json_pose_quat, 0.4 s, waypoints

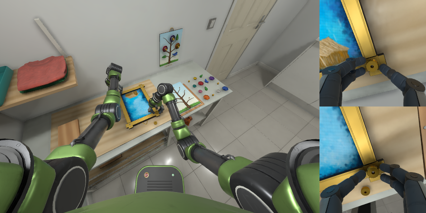R 533 26 853, 1 -5 -100, 24 -97 5, 27, tips 0 -22 145, 12 22 146, -12 22 146. L 726 365 853, 0 -5 -100, -6 100 -5, 26, tips 0 22 144, 12 -22 146, -12 -21 145. Base. Head 0 55. Camera 107 1 1538, 57 0 -82, 0 -100 0
{"right": {"position": [0.533, 0.026, 0.853], "rotation": [0.026, 0.992, 0.122, 0.002], "gripper": 0.027, "thumb": [0.000, -0.022, 0.145], "index": [0.012, 0.022, 0.146], "middle": [-0.012, 0.022, 0.146]}, "left": {"position": [0.726, 0.365, 0.853], "rotation": [0.002, 0.032, -0.999, 0.027], "gripper": 0.026, "thumb": [0.000, 0.022, 0.144], "index": [0.012, -0.022, 0.146], "middle": [-0.012, -0.021, 0.145]}, "base": [0.000, 0.000, 0.000], "head": [0.002, 0.961]}

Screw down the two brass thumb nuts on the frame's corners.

{"right": {"position": [0.534, 0.027, 0.854], "rotation": [0.019, 0.975, 0.221, 0.005], "gripper": 0.031, "thumb": [0.000, -0.025, 0.145], "index": [0.012, 0.024, 0.147], "middle": [-0.012, 0.023, 0.146]}, "left": {"position": [0.725, 0.366, 0.854], "rotation": [0.000, 0.134, -0.991, 0.016], "gripper": 0.031, "thumb": [0.000, 0.025, 0.146], "index": [0.012, -0.023, 0.147], "middle": [-0.012, -0.023, 0.146]}, "head": [0.001, 0.960]}
